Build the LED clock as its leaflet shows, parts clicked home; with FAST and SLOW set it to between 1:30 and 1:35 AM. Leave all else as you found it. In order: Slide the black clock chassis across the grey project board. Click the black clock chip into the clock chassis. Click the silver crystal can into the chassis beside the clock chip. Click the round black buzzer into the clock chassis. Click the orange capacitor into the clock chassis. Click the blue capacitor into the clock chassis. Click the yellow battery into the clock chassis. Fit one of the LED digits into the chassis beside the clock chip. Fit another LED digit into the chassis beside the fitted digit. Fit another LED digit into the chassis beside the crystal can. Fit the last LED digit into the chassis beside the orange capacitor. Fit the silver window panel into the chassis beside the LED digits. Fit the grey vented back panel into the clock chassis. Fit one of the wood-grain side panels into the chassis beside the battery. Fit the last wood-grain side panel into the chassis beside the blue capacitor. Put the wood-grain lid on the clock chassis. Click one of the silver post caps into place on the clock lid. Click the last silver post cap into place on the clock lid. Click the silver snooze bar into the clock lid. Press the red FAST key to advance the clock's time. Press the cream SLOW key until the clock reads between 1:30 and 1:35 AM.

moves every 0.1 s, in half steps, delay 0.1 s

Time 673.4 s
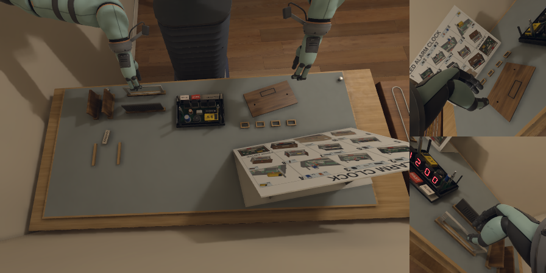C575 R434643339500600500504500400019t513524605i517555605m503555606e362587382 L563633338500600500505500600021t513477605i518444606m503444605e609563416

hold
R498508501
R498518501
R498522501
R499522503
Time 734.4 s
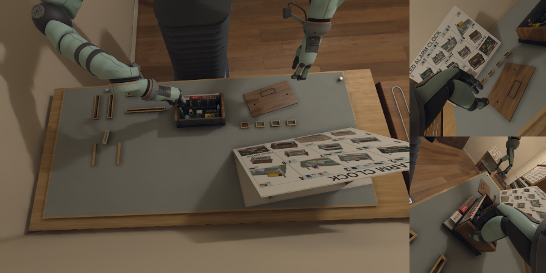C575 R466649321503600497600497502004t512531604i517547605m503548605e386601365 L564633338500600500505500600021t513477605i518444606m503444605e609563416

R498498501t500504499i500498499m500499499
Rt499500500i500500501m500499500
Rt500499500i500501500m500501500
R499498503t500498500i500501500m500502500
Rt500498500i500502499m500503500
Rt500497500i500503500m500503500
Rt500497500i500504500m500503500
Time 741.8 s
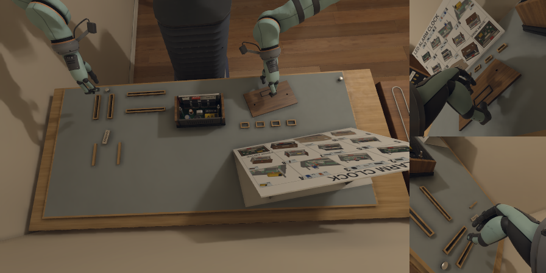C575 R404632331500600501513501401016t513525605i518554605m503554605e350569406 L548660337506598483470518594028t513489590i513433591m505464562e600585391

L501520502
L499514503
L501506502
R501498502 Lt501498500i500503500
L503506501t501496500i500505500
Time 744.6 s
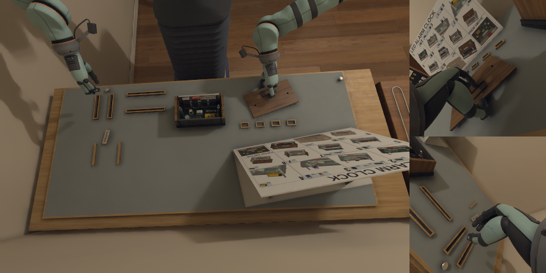C575 R404632331500600501513501401016t513525605i518554605m503554605e350570406 L548662336506598483470518594019t514483590i514440592m506463553e600587391

L497452502500504500500e502468503
L492442502500504500500e502462503
L488440500500504500500e502466503
L482444497500506500500e500474500
L476448496500506500500e493476492
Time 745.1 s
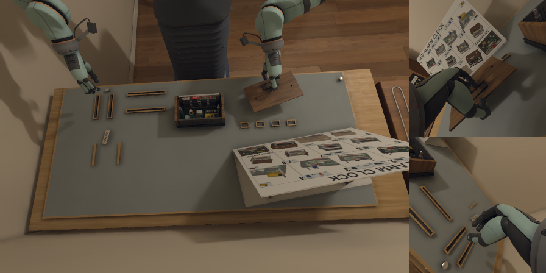C575 R404632332500600501513501401016t513525605i518554605m503554605e350569406 L546648336505598483474517595019t514482590i514440592m506462553e601579392

L472454496500506500500e490478487
L466460495e485484479
L464464494500504500500
L461468493500506500500
L456474494500506500500t499494498m500500499
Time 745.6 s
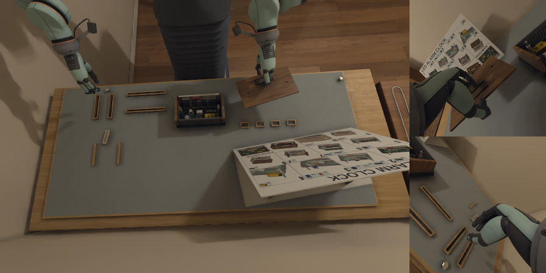C575 R404632332500600501513501401016t513525605i518554605m503554605e350569406 L537637334504599483479517596019t515482590i514440592m506462553e598574388

L451478492498504501500
L447482490498504501500
L442486489500506500500
L433490489500508500500
L419492486498508501500e436502448
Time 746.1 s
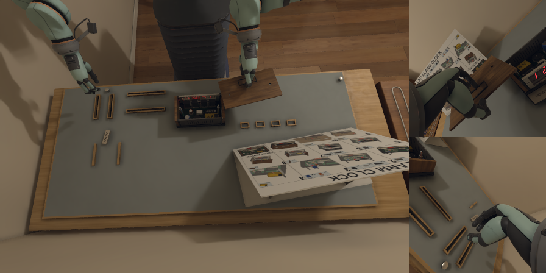C575 R404632332500600501513501401016t513525605i518554605m503554605e350569406 L520633331503599483485517597019t514482591i514440592m506462553e586574376

L407494482498510501500e420502446
L401496480500510500500
L401498483500510500500
L413500485498508501500
L430504489499508503500
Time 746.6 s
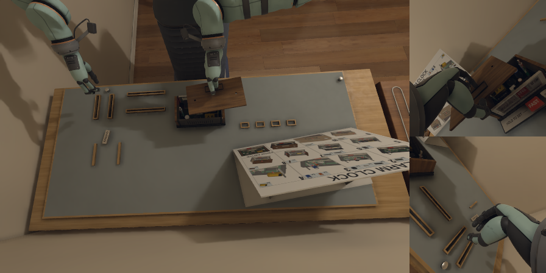C575 R403632331500600501513501401016t513525605i518554605m503554605e350569406 L496633326502599483492517598019t514482591i514440592m506462552e568575365

L451512492499506503500
L469520495498504501500
L487522498498504501500
L498518501
L502510503t499493498
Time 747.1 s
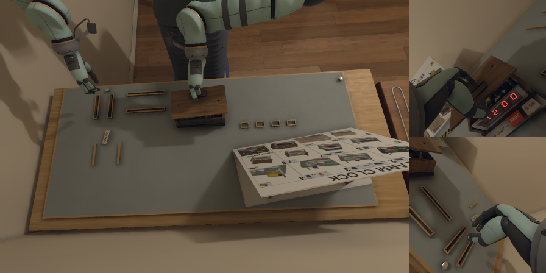C575 R403632331500600501513501401016t513525605i518554605m503554605e350569406 L485638324501599483496517598019t514482591i514440592m506462552e557579361

hold
hold
hold
hold
hold
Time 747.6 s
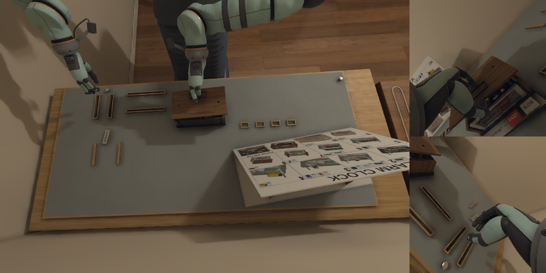C575 R403632332500600501513501401016t513525605i518554605m503554605e350569406 L485639324501598483497517598019t513482591i514440592m506462552e557581361

hold
L504496502
hold
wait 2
L502500503502500508500
L503504505504502514500
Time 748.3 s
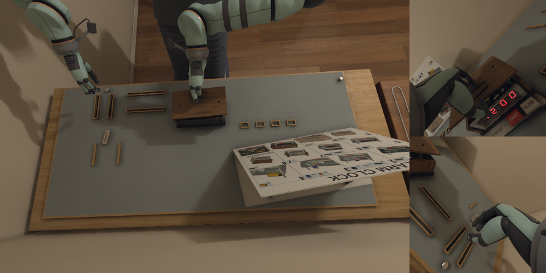C575 R403632332500600501513501401016t513525605i518554605m503554605e350569406 L485639324500599483496517598019t513482591i514440592m506462552e557581361

L503508505502502511500
L502510503
L501506502
L501500502
hold
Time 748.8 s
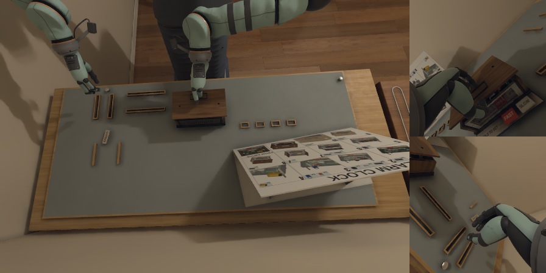C575 R403632331500600501513501401016t513525605i518554605m503554605e350569406 L485642324494599485496515599019t513482591i514440592m506462552e560584362

hold
hold
hold
hold
L502500503503500501500
L502502503
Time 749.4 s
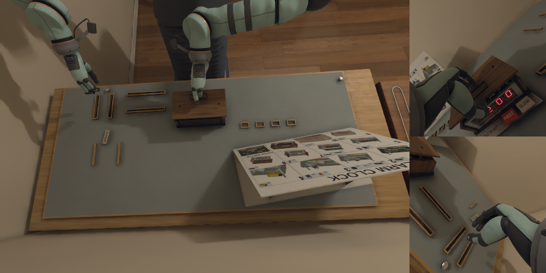C575 R403632332500600501513501401016t513525605i518554605m503554605e350569406 L485642324494599485496515599019t513482591i514440592m506462552e560584362

L501500502
L501500502
L502500503
hold
hold
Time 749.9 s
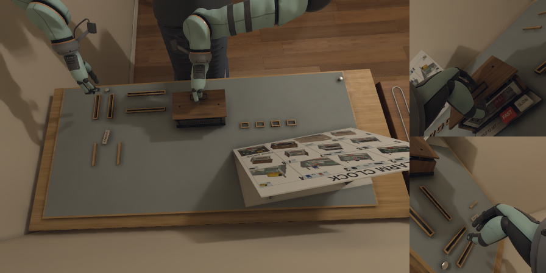C575 R403632332500600501513501401016t513525605i518554605m503554605e350569406 L485643324493599486496514599019t513482591i514440592m506462552e560584362

L500498504
L499498503
hold
hold
L503496501
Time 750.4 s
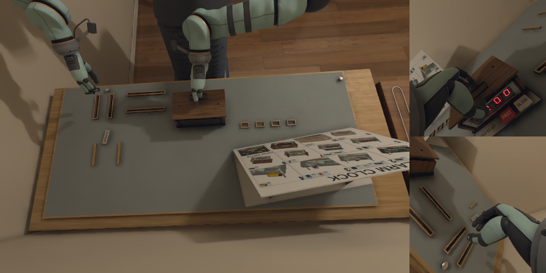C575 R403632331500600501513501401016t513525605i518554605m503554605e350569406 L485643324494599486496514599019t513482591i514440592m506462552e560585362

L504498500
hold
L504496502
L503496505
L502498503
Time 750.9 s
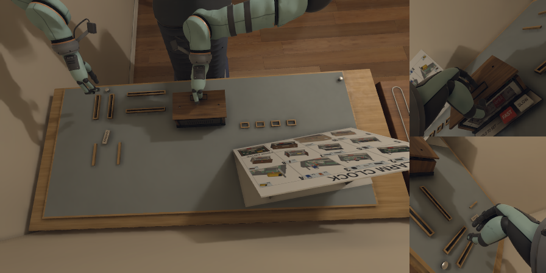C575 R403632331500600501513501401016t513525605i518554605m503554605e350569406 L485643324494599486496514599019t513482591i514440592m506462552e560585362

hold
hold
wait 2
L501498502
hold
hold
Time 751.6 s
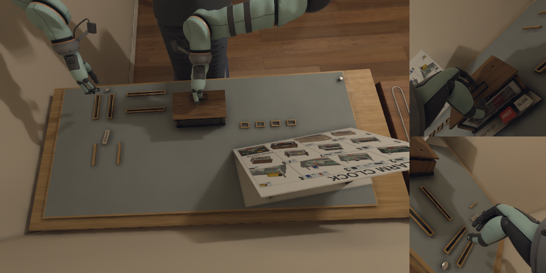C575 R403632332500600501513501401016t513525605i518554605m503554605e350569406 L485644324494599486496514599019t513482591i514440592m506462552e560585362

hold
L502498503
L501500502497502499500
L501502502
L502504503500500500500t499493497
L502504503
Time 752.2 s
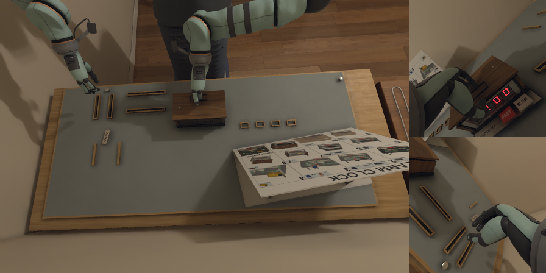C575 R403632332500600501513501401016t513525605i518554605m503554605e350569406 L485644324494599485497515599019t513482591i514440592m506462552e560586362

L501502502
L501502502
hold
L501500502e497496499
L501500502t500495498i501506498
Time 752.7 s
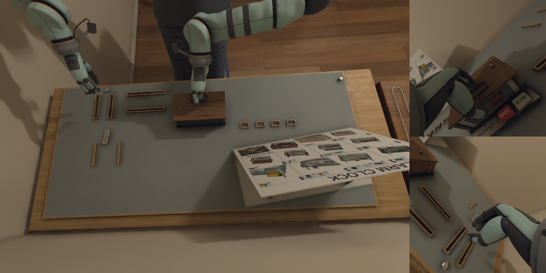C575 R403632332500600501513501401016t513525605i518554605m503554605e350569406 L485646324494599485497514599019t513482591i514440592m506462552e559587362

Lt500498499i501502499
Lt500501500i500499500
Lt500502500
Lt499503500i499498500
Lt499504500i499496500m500500501
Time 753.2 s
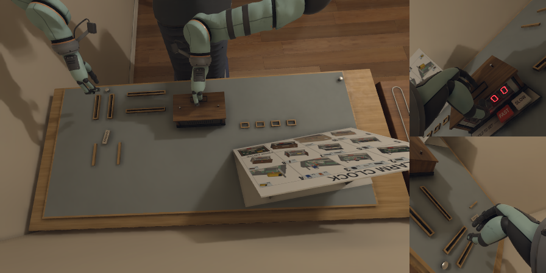C575 R403632332500600501513501401016t513525605i518554605m503554605e350569406 L485647324494599485497515599020t513483591i514439592m506462552e559586362

Lt499505500i499494500m500501505
Lt500503500m500502506
Lt501502500m500501506
Lm500500505
hold
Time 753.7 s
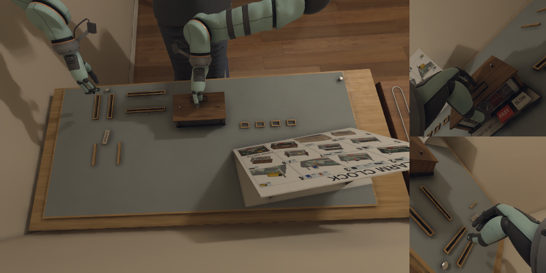C575 R403632332500600501513501401016t513525605i518554605m503554605e350569406 L485646324494599485497515599027t512488591i513433592m506464558e559586362

hold
L502496503m500499501
L502488503
L501478502
L501470502
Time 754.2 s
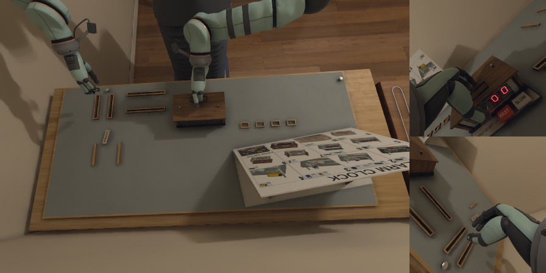C575 R403632332500600501513501401016t513525605i518554605m503554605e350569406 L485646324494599485497515599028t513489591i513433592m506463562e559586362

L502468503
L501474502
L501484502
L503490501
hold
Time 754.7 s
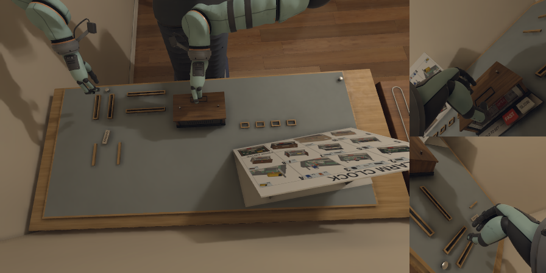C575 R403632332500600501513501401016t513525605i518554605m503554605e350569406 L485640324494599485497515599028t513489591i513433592m506463562e560582362

hold
hold
hold
Lt500500501i500499501m500500501
Lt501503506i501494507m499500510
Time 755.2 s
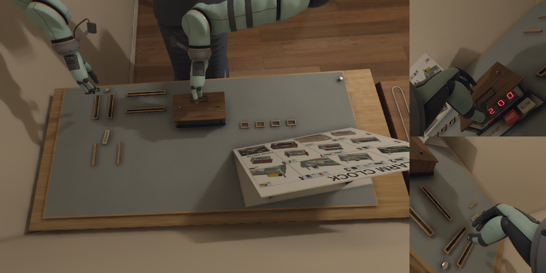C575 R403632332500600501513501401016t513525605i518554605m503554605e350569406 L485639324494599485497515599028t513489591i513433592m506463562e560582362

Lt503510511i502486512m498490528
Lt501517511i505482510m499465539
Lt500517507m500454532
Lt500511502i505496502m502459514
Lt498504500i503497500m502476502
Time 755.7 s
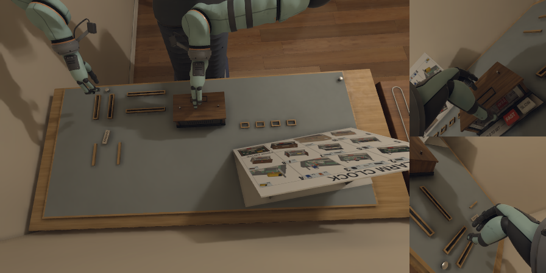C575 R403632332500600501513501401016t513525605i518554605m503554605e350569406 L485639324494599485497515599075t514507604i517413604m504427606e560582362

Lt498502499
hold
L502496503t499494501i500502501m500502500
L504484502t500488501i500508501m500508500
L507472503t500484501i500512501m500511500
